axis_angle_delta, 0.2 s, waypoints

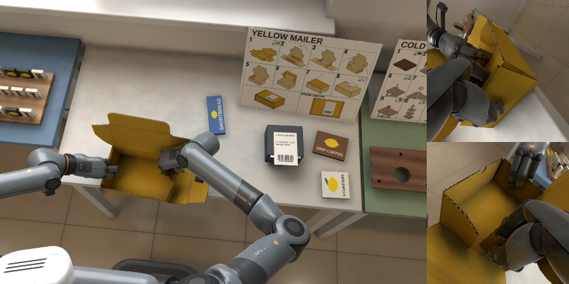R 473 -75 34, -6 1 -100, 0 100 1, 0, tips 18 40 122, 24 55 124, 6 51 122, -14 43 57. L 457 141 39, 37 -14 -92, 6 99 -13, 7, tips 17 -47 120, 26 -70 124, 6 -71 123, -13 -41 57. Base. Camera 88 -239 1298, 37 3 -93, 10 -99 1

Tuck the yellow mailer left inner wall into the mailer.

right position: 0.0 -0.2 -1.4; rotation: -0.37 0.93 0.08 1.5; thumb: 0.4 3.2 -1.8; index: -0.1 -1.8 -0.9; middle: 0.0 -1.4 -0.8; ring: 0.0 0.0 0.0
left position: 0.2 0.0 0.0; rotation: 0.93 0.00 0.37 5.4; gripper: 0.0; thumb: 0.4 -2.4 -1.5; index: -0.2 1.9 -0.6; middle: 0.0 1.4 -0.5; ring: 0.0 0.0 0.0
base: 0.0 0.0 0.0
